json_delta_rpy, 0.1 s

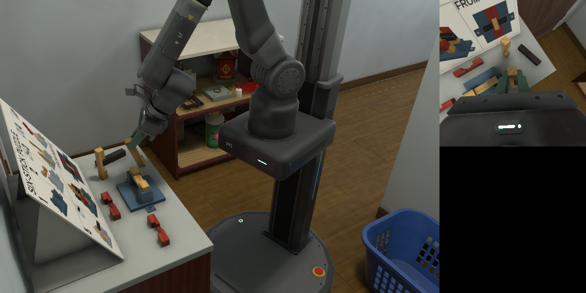R 426 -209 118, 34 -47 -81, -69 -72 12, 18. Camera 960 600 738, -62 -56 -55, -68 73 3

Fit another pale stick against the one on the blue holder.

{"arm": {"position": {"x": -0.8, "y": 4.0, "z": 0.3}, "rotation": {"roll": 0.8, "pitch": 0.1, "yaw": 7.7}, "grip": 0.00}}
